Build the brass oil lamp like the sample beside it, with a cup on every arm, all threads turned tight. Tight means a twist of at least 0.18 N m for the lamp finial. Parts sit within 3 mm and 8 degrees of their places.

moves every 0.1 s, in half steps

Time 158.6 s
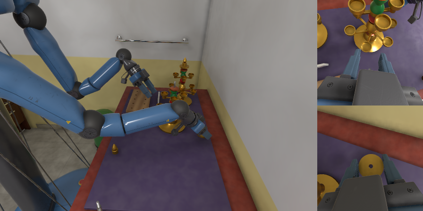C533 R557633403560574529544500410055e445592363 L496607442561574471456500410044e395609455

R479416521
R475408528
R472406531
R470406533
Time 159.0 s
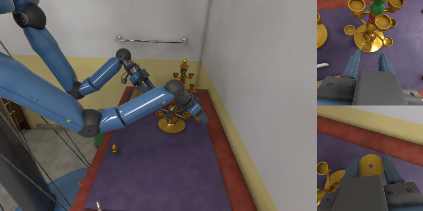C533 R551613408560574529544500410055e443593366 L496607442561574471456500410044e395609455

R470404533
R470404533
R467408535
R463410537500502500500
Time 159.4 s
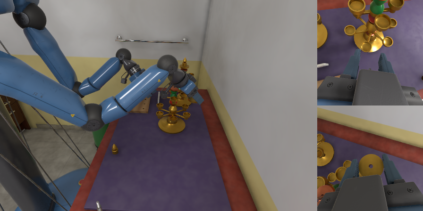C533 R544593416560574529544500410055e445590371 L496607442561574471456500410044e395609455

R456412541
R449422545
R441434551
R434450552501498499500
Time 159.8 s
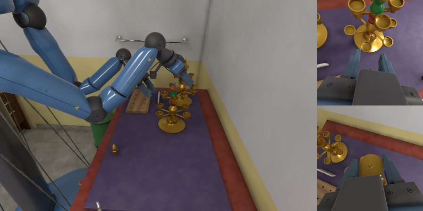C533 R532578426561574529543500410055e445587378 L496607442561574471456500410044e395609455

R439470544
R453488533
R475496517
hold
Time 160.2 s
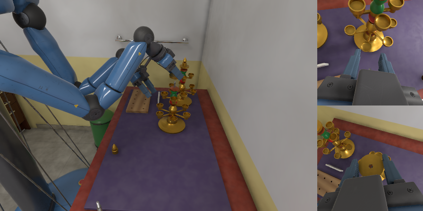C533 R524576432561574529544500410055e441588382 L496606443561574471456500410044e395609455

hold
hold
R500498500
hold
R497502500
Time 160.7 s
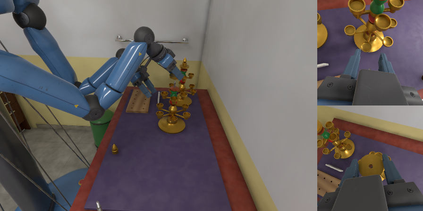C533 R524576432561574530544500410055e441588382 L496606442561574471456500410044e395609455

R497510500
R499518499
R499522499
R500528500
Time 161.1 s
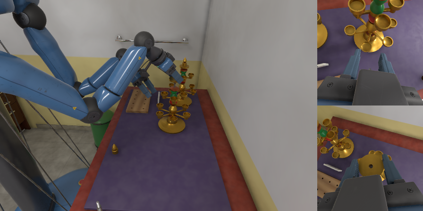C533 R524581432561574530544500410055e439590381 L496607442561574471456500410044e395609455

R499534501
R497530500
R499518499
R500508500500500500511
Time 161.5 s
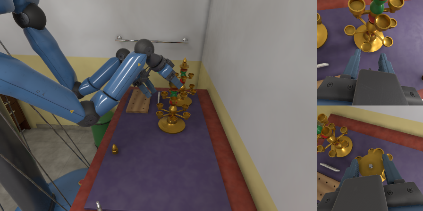C533 R524586432561574530544500410055e437593379 L496607442561574471456500410044e395609455

hold
hold
hold
hold
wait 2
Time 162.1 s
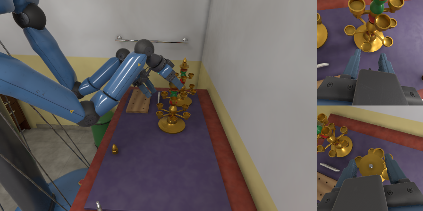C533 R524586432561574530544500410066e437593379 L496606442561574471456500410044e395609455

hold
hold
R484484493
R469470483
R458484469
